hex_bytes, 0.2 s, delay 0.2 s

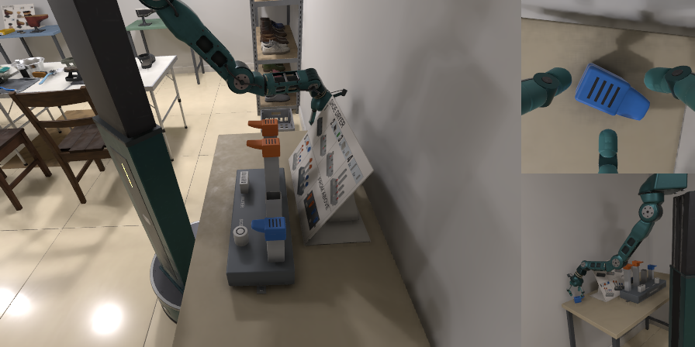R 252 619 1070, 28 95 -12, -40 0 -91, 69, tips 0 -43 152, 37 21 152, -37 21 152. Base. Camera 689, -3 62 78, 100 6 0

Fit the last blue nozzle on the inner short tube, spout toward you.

7CA7F98B08008007F79728008308007D87EA8008297ED800800800800
